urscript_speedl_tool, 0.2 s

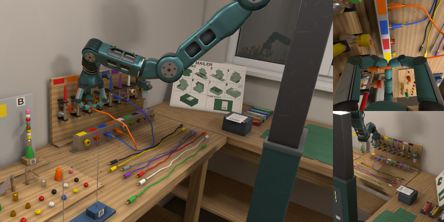R -250 399 1101, 3 100 -2, 38 -3 -93, 9, tips 0 -12 135, 9 5 135, -14 8 136. Base. Camera 1403, 3 32 95, 99 -10 0

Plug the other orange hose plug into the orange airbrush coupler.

speedl(in_tool([-0.007, -0.014, -0.001, 0.00, 0.00, 0.00]), a=5)
rq_move(255)
set_thumb([0.000, 0.000, 0.000])
set_index([0.000, 0.000, 0.000])
set_middle([0.000, 0.000, 0.000])
set_base([0.000, 0.000, 0.00])
